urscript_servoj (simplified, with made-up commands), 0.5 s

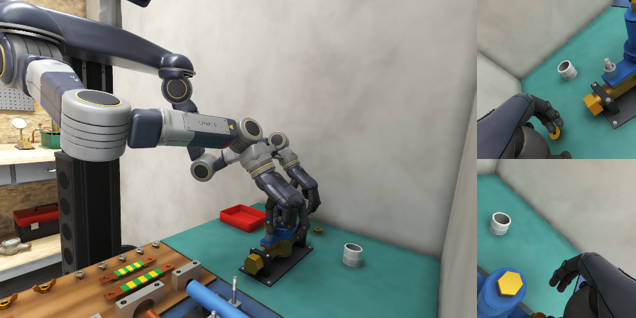R joints 0 69 -86 67 34 -73 75, 574 69 106, 0 0 -100, 100 -2 0, 38, tips 7 18 124, 24 71 125, 6 71 125, -10 40 66, -22 39 60. L joints 45 25 -27 88 26 -76 -23, 528 334 73, -1 0 -100, -99 13 0, 35, tips 15 -22 124, 24 -72 126, 6 -71 125, -10 -40 66, -21 -40 59. Torso joints 647. Base. Camera 758 -441 353, -52 84 -16, 84 53 5
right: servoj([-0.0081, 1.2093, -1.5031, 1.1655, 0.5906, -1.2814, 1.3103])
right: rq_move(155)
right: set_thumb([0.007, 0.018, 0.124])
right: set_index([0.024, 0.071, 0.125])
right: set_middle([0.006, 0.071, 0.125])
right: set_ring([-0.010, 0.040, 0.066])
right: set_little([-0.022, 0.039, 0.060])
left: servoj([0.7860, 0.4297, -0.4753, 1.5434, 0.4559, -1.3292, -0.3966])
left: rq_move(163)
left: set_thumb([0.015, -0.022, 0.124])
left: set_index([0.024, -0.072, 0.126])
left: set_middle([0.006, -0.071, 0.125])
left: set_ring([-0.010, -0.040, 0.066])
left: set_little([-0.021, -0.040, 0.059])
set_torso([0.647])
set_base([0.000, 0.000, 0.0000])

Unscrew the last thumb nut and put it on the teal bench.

right: servoj([-0.0446, 1.2070, -1.5176, 1.2254, 0.5728, -1.3396, 1.3907])
right: rq_move(177)
right: set_thumb([0.016, 0.025, 0.124])
right: set_ring([-0.010, 0.041, 0.066])
right: set_little([-0.021, 0.039, 0.059])
left: servoj([0.7873, 0.4259, -0.4758, 1.5501, 0.4539, -1.3310, -0.3962])
left: rq_move(162)
left: set_thumb([0.015, -0.021, 0.124])
left: set_ring([-0.010, -0.040, 0.065])
set_base([0.000, 0.000, 0.0015])
